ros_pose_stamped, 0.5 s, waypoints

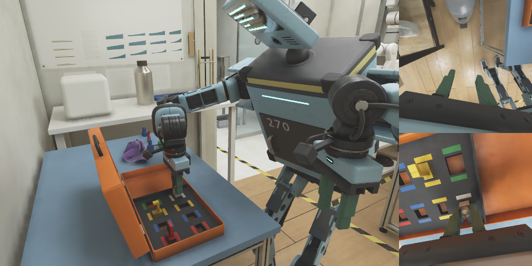R 488 -148 852, 0 0 -100, -17 -99 0, 20. L 421 302 998, 0 0 -100, -50 -87 0, 44. Base. Camera 832 462 1293, -55 -76 -34, -80 59 -3
right_pose: {position: {x: 0.4876, y: -0.1476, z: 0.8517}, orientation: {x: 0.996, y: -0.084, z: 0.002, w: 0.001}}
right_gripper: {position: 0.0198}
left_pose: {position: {x: 0.4212, y: 0.3021, z: 0.9981}, orientation: {x: -0.966, y: 0.259, z: -0.001, w: 0.000}}
left_gripper: {position: 0.0440}
base: {forward: 0.0000, left: 0.0000, turn_left: 0.000}

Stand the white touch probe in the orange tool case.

right_pose: {position: {x: 0.4876, y: -0.1490, z: 0.8411}, orientation: {x: 0.996, y: -0.084, z: 0.001, w: 0.001}}
right_gripper: {position: 0.0118}
left_pose: {position: {x: 0.4215, y: 0.3016, z: 0.9982}, orientation: {x: -0.966, y: 0.259, z: 0.002, w: 0.002}}
left_gripper: {position: 0.0442}
base: {forward: -0.0006, left: -0.0002, turn_left: 0.000}
